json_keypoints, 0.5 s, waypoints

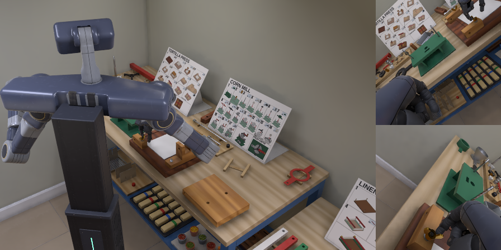R 458 -66 92, 1 0 -100, 71 70 1, 25, tips 15 19 124, 15 75 126, 6 44 74, -10 40 66, -21 39 59. L 389 367 207, 0 0 -100, -70 71 0, 9, tips 18 -30 107, 18 -64 108, 7 -44 74, -10 -40 66, -21 -39 60. Base. Camera -1055 -440 1172, 83 9 -54, 12 -99 1
{"right": {"points": [456.6, -65.3, 212.2, 441.6, -81.4, 92.1, 473.9, -49.8, 92.4], "thumb": [15.0, 19.1, 123.9], "index": [15.0, 74.8, 125.7], "middle": [6.1, 43.8, 73.7], "ring": [-10.1, 39.9, 66.0], "little": [-21.0, 39.4, 59.3]}, "left": {"points": [389.1, 367.1, 326.8, 378.7, 377.4, 206.8, 399.1, 356.6, 206.8], "thumb": [17.7, -29.6, 106.7], "index": [17.7, -64.0, 108.1], "middle": [6.5, -43.6, 73.9], "ring": [-10.2, -40.3, 66.3], "little": [-21.2, -38.9, 59.6]}, "base": [0.0, 0.0, 0.000]}

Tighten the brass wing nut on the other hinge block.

{"right": {"points": [444.1, -82.2, 212.5, 429.2, -98.1, 92.4, 460.9, -67.0, 92.6], "thumb": [15.2, 19.2, 123.9], "index": [15.0, 72.9, 125.0], "middle": [6.1, 44.0, 73.8], "ring": [-10.1, 39.8, 66.0], "little": [-20.7, 39.5, 59.3]}, "left": {"points": [389.6, 367.4, 326.6, 379.0, 377.8, 206.6, 399.6, 356.9, 206.5], "thumb": [17.7, -29.7, 107.3], "index": [17.7, -63.9, 108.0], "middle": [6.5, -43.7, 74.1], "ring": [-10.3, -40.3, 66.3], "little": [-21.4, -39.2, 59.4]}, "base": [0.1, 0.0, 0.000]}
